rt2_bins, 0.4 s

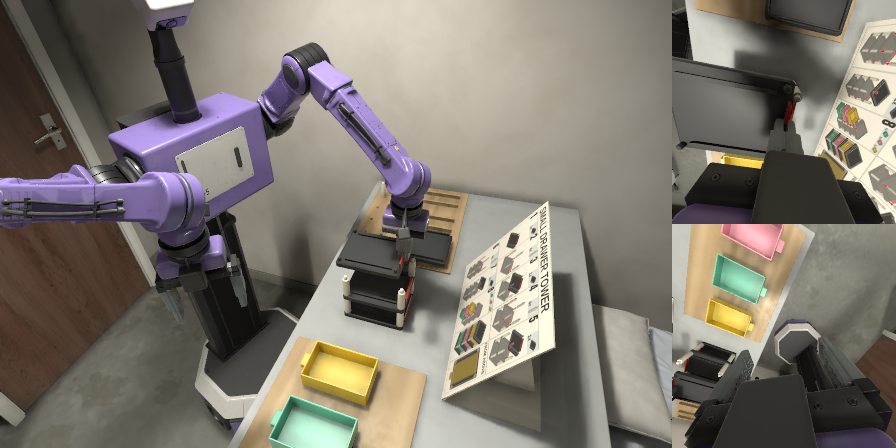R 473 -268 328, 0 0 -100, -58 -82 0, 94. L 581 163 184, 0 1 -100, 94 33 0, 4. Base. Camera 941 -434 821, -55 57 -62, 75 65 -7

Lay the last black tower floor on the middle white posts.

0 128 128 128 128 128 128 0 148 118 121 125 130 128 255 128 128 128
